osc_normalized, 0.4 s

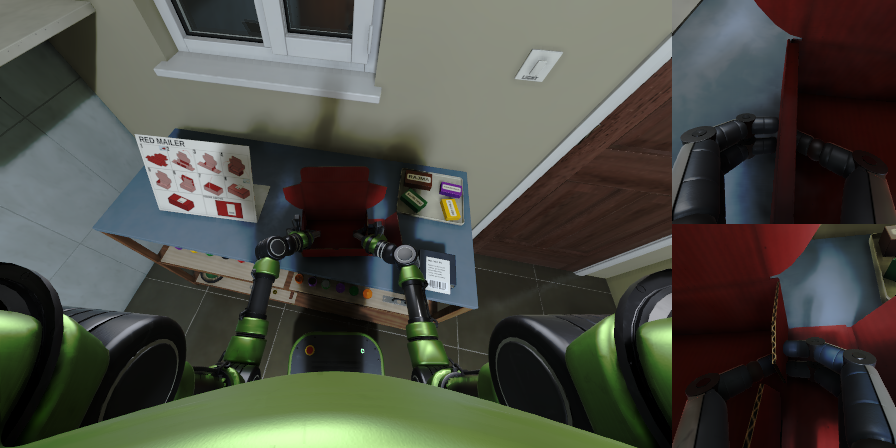R 552 -113 22, 83 15 -53, 13 -99 -8, 0, tips 0 -8 128, 12 7 131, -12 7 131. L 537 125 21, 68 1 -73, 3 -100 1, 5, tips 0 10 126, 12 -12 129, -12 -12 129. Base. Camera 94 0 834, 50 1 -86, 1 -100 0

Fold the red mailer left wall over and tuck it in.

[0.000, 0.000, 0.000, 0.000, 0.000, 0.000, 1.00, 0.000, 0.000, 0.000, 0.000, 0.000, 0.000, 0.000, 0.000, 0.000, -0.004, 0.001, -0.010, 0.000, 0.000, 0.000, 0.92, 0.000, 0.009, 0.006, 0.000, -0.007, 0.010, 0.000, -0.012, 0.004, 0.000, 0.000, 0.000]
